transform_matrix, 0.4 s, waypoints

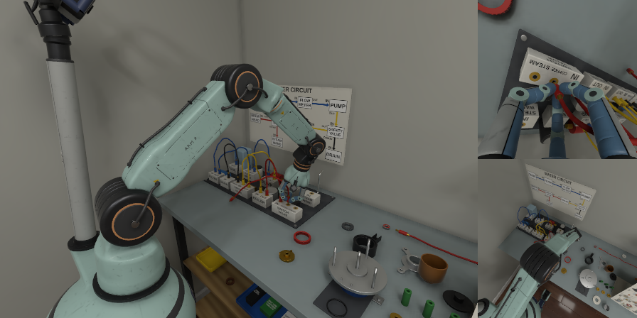R 539 -10 79, -2 31 -95, 6 95 31, 7, tips 0 -11 145, 10 6 146, -10 6 146. Base. Camera -151 -512 590, 62 69 -38, 73 -68 -5
matrix: -0.998 0.056 -0.024 0.539 0.046 0.950 0.308 -0.010 0.040 0.306 -0.951 0.079; gripper: 0.007; thumb: 0.000 -0.011 0.145; index: 0.010 0.006 0.146; middle: -0.010 0.006 0.146
base: 0.000 0.000 0.000

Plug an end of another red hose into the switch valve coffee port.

matrix: -0.998 0.055 -0.025 0.539 0.045 0.950 0.308 -0.010 0.041 0.307 -0.951 0.072; gripper: 0.000; thumb: 0.000 0.004 0.138; index: -0.011 -0.004 0.132; middle: 0.012 -0.007 0.130
